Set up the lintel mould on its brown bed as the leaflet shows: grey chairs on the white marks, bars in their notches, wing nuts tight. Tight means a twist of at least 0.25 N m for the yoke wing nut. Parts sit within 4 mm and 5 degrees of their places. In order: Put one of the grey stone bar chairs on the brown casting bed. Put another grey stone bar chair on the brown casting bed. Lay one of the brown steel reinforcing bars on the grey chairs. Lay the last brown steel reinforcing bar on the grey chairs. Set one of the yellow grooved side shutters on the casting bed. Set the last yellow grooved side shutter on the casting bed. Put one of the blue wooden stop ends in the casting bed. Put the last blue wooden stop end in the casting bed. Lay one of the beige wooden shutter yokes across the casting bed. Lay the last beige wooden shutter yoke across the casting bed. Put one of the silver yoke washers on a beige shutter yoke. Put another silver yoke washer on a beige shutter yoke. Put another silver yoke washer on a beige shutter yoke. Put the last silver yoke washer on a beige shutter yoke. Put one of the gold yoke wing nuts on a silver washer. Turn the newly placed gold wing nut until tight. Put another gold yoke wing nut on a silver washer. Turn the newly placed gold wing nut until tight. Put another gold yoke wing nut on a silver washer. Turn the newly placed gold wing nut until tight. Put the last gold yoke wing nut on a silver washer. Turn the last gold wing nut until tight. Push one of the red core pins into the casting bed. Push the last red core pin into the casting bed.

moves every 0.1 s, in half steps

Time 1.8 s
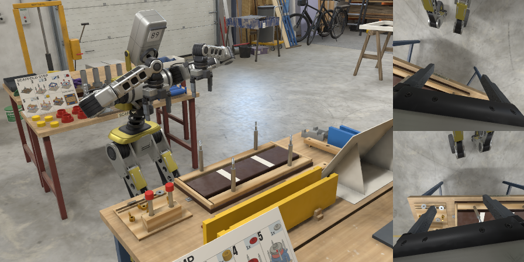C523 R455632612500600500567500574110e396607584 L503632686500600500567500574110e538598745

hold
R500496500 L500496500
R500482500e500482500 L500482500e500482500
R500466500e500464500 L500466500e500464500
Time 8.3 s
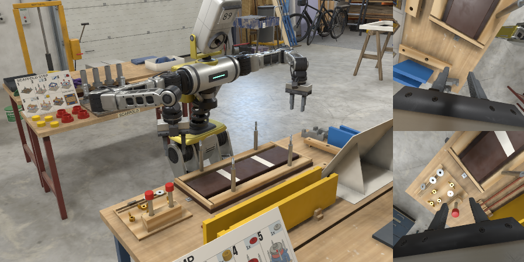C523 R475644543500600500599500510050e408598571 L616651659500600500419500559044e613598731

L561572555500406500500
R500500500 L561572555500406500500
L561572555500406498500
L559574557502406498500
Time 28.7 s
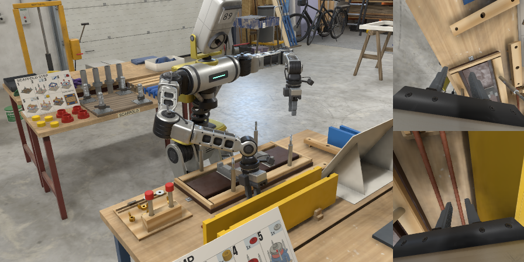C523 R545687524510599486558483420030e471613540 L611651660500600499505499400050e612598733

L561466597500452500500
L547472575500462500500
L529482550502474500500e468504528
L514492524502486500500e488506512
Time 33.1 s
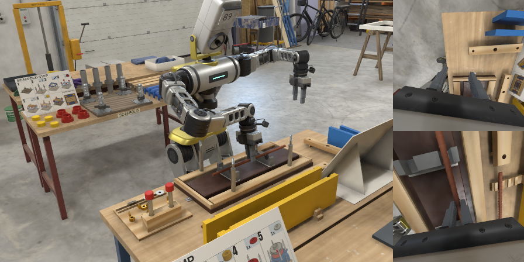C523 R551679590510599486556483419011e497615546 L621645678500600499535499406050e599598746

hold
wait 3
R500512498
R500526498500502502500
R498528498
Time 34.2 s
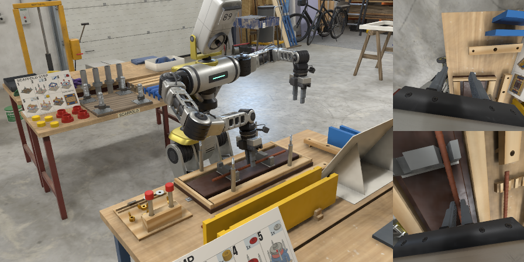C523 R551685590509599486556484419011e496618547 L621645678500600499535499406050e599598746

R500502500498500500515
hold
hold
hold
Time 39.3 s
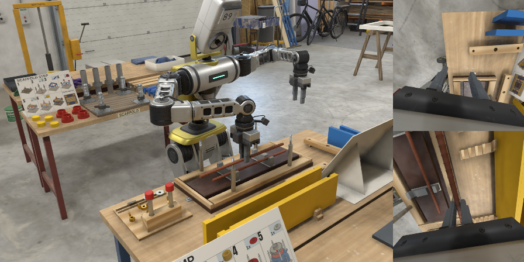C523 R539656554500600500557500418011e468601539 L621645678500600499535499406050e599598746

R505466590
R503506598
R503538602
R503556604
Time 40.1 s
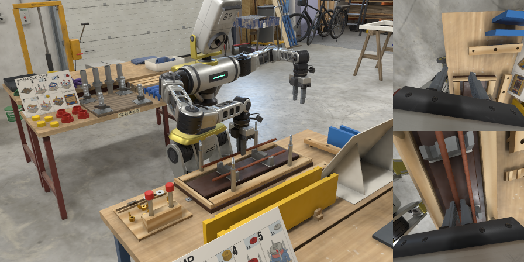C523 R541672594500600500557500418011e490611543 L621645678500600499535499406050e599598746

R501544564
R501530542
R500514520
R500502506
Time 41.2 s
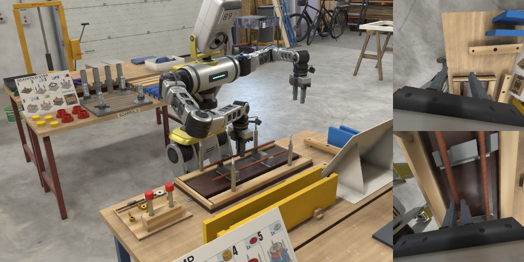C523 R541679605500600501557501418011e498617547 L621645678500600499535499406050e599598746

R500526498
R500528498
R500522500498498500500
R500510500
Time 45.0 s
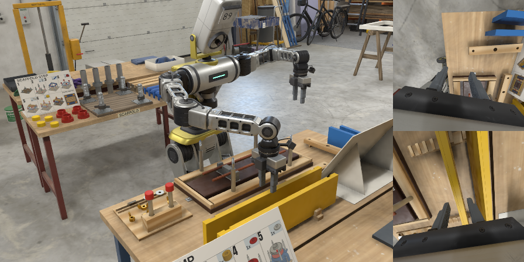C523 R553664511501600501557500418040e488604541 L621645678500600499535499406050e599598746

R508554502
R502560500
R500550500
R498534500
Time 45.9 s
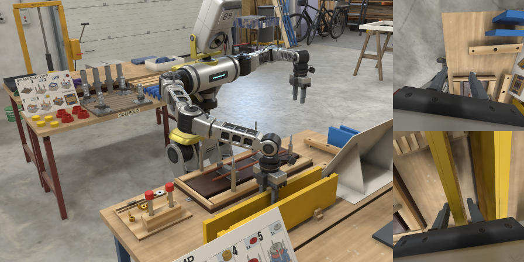C523 R554678512500600501557500418040e491610543 L621645678500600499535499406050e599598746

hold
hold
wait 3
R500490500
R500474498
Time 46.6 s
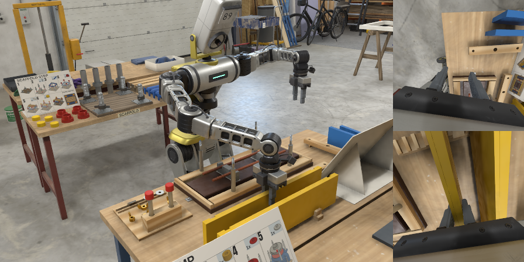C523 R554677512500600501557501418018e490610543 L621645678500600499535499406050e599598746

R500446502
R498420510
R494408530e474454488
R489414556500498500500e460456489
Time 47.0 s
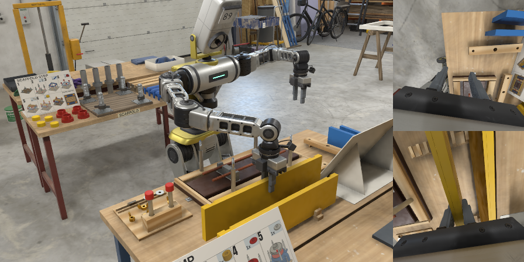C523 R554663514500600500557500418018e487603541 L621645678500600499535499406050e599598746

R485428572500486500500e460464489
R485438574500464500500e466474492
R489448564502450500500e476478496 Le500504500
R491458552502446500500
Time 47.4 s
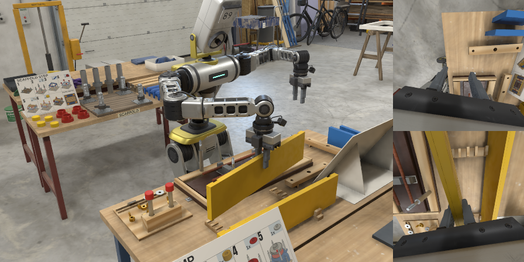C523 R551651528500600500571500429018e479597540 L621645678500600499535499406050e599598746

R491466544500446500500
R493468538500446500500
R494472536500446500500
R494476534500446500500
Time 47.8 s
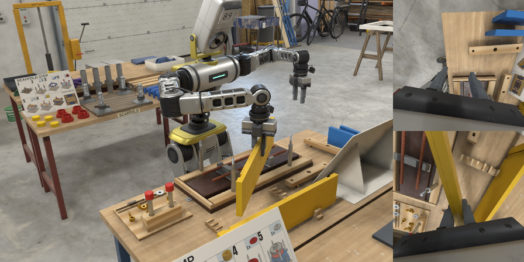C523 R549644537500600500593500464018e477594539 L621645678500600499535499406050e599598746

R494478534500446500500
R492478532500446500500
R492480532500446500500
R494480532500448500500
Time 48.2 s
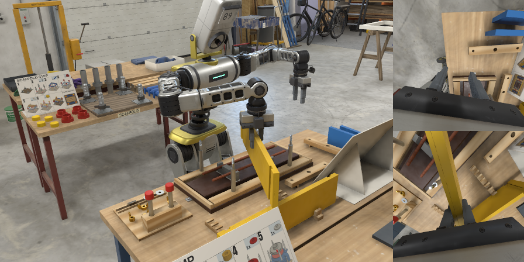C523 R548640545500600500599500511018e476593539 L621645678500600499535499406050e599598746

R494478532500448500500
R494478532500446500500
R494480530500446500500
R494482530500448500500e502486502
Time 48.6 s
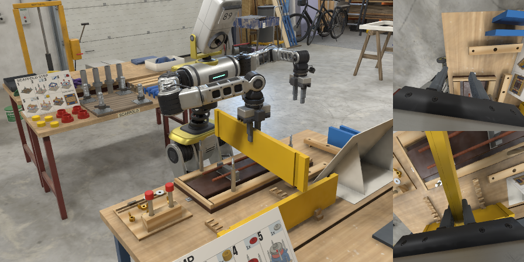C523 R547636551500600500589500546018e476592539 L621645678500600499535499406050e599598746

R494482532500448500500
R492484532500448500500
R492488532500446500500
R492494532500446500500
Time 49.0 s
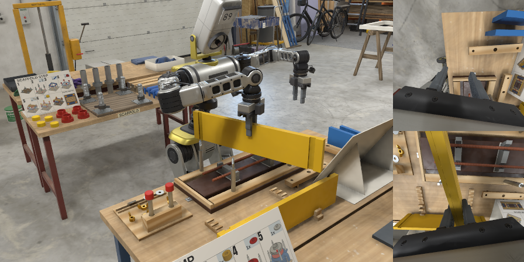C523 R545633558500600500559500581018e476591540 L621645678500600499535499406050e599599746

R494496534500448500500
R494496534500448500500
R492496536500446500500
R493498538500446500500
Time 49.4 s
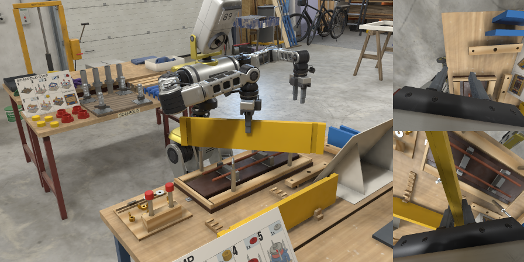C523 R544633564500600500526500596018e478591540 L621645678500600499535499406050e599599746

R493498538500448500500
R493496542500448500500e512496502
R491496546500446500500e512494502
R489498550500446500500e514496502
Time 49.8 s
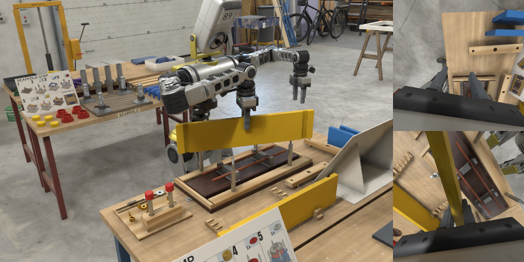C523 R542633575500600500480500598018e480591540 L621645678500600499535499406050e599598746

R487510562500448500500e524506504
R485530578500450500500e538514507
R483548592500460502500e550522509
R479560602500478502500e562522515
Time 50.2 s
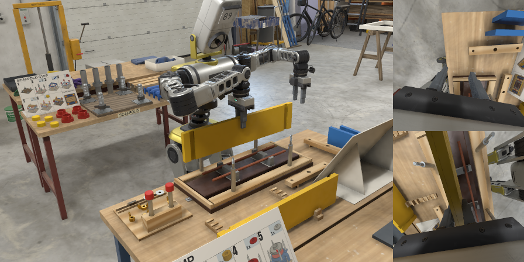C523 R539640591500600500446500584018e488594541 L621645678500600499535499406050e599598746

R479562604
R481560594502498500500
R485566570
R491582540
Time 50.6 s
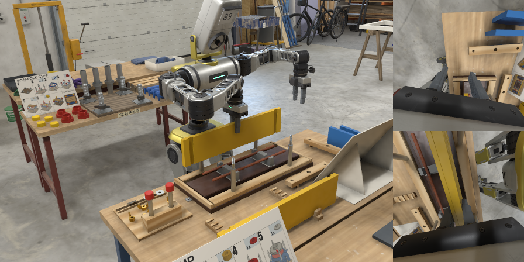C523 R536654610500600500443500582018e502601546 L621645678500600499535499406050e599599746

R496582516
R498566504
R500538500
R500514500
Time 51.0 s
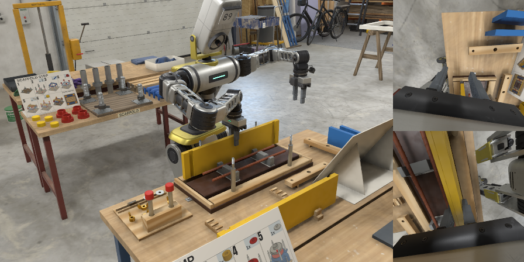C523 R535669612500600501443499582018e503610548 L621645678500600499535499406050e599599746

hold
hold
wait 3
R500496500500498500500
hold
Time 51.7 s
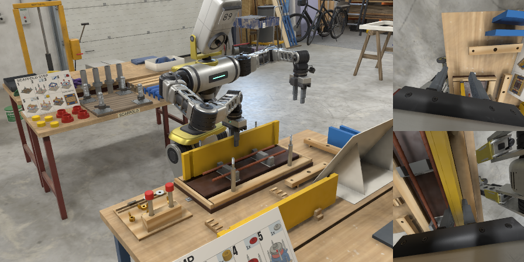C523 R535669613500600501443499582018e503611548 L621645678500600499535499406050e599599746

hold
R500506498498500500500
R500516498
R498520500
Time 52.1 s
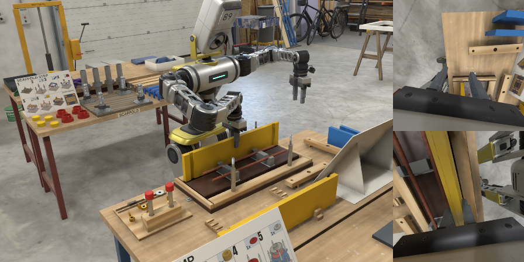C523 R535671612500600500442500582018e503611548 L621645678500600499535499406050e599599746

R500516500
hold
R500500500
hold
hold
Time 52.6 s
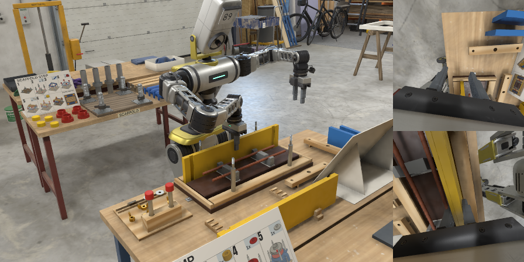C523 R535674612500600500442500582018e503613548 L621645678500600499535499406050e599599746

R500508500498498500500
R500518500
R500514500
hold
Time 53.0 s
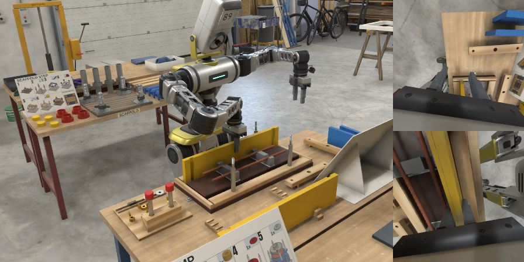C523 R535677612500600500442500582018e503614548 L621645678500600499535499406050e599599746

hold
R498504498500498500514
hold
hold
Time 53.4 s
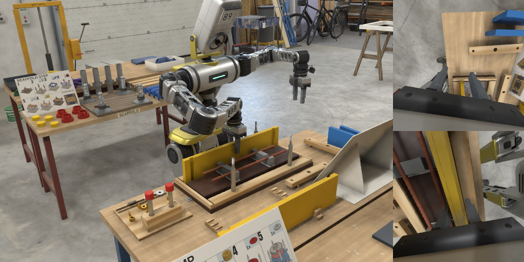C523 R535677612500600500442500581032e502614548 L621645678500600499535499406050e599599746

hold
R500488500
R502468500
R502442500500502500518
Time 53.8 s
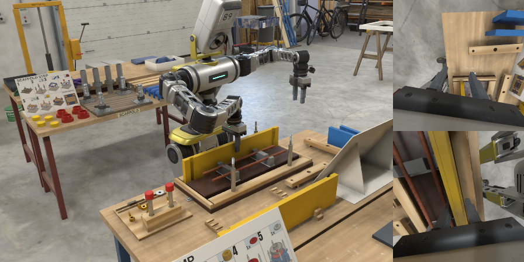C523 R535674612500600500442500581032e503613548 L621645678500600499535499406050e599599746

R500418498500504500500
R498416480500514500500
R491434452500532500500
R483456418500552500500
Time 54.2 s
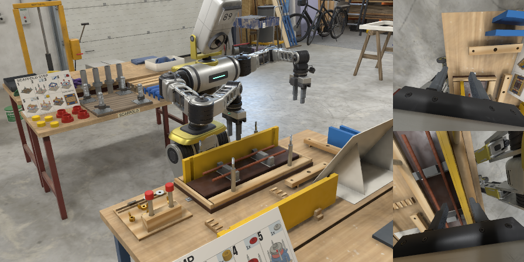C523 R535659609500600500448501586050e498603545 L621645678500600499535499406050e599599746

R473472392500570500500
R458480381500580500500
R446482379500582500500
R436484383500582500500
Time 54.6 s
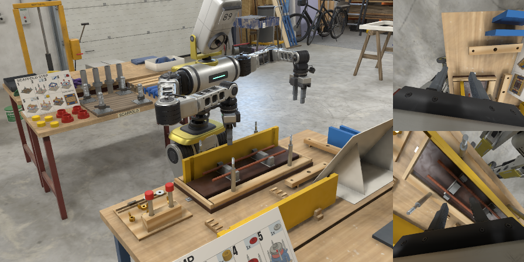C523 R526653583500600500506500600050e468600539 L621645678500600499535499406050e599599746

R427484389500580500500
R417482397498580500500e358486534
R407482405498580502500e367486550
R399484413500580502500
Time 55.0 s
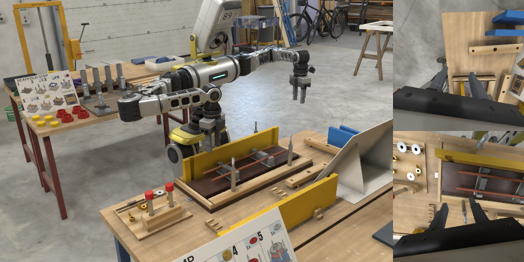C523 R511649563501600500556500583050e437598546 L621645678500600499535499406050e599598746

R393484421500580500500
R389484433498578500500
R389484445498574500500
R405486459500562502500
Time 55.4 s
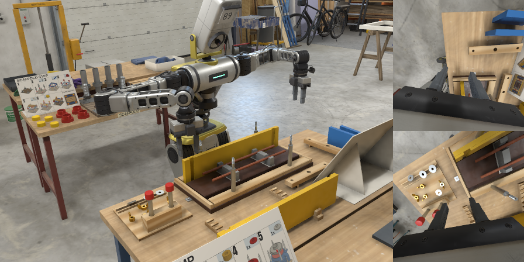C523 R484645546501600499595500531050e414597564 L621645678500600499535499406050e599598746

R430490475500544502500
R460496487500526502500
R484498496
hold
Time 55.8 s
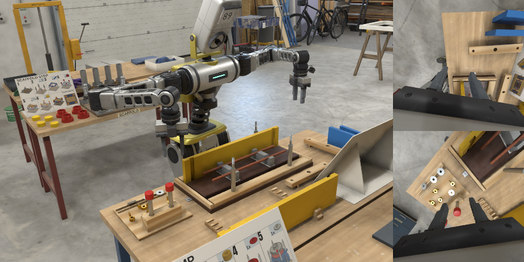C523 R474644543500600500600500509050e408597571 L621645678500600499535499406050e599598746

hold
hold
B499500504
B497500516
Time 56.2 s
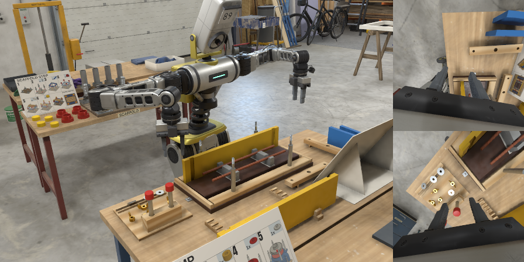C523 R475644543500600500599500510050e409597571 L621645679500600499536499407050e599598746

R500500500 B495500533
R502500500 L500500504 B494500549
B492499560
R502500500 B491499566
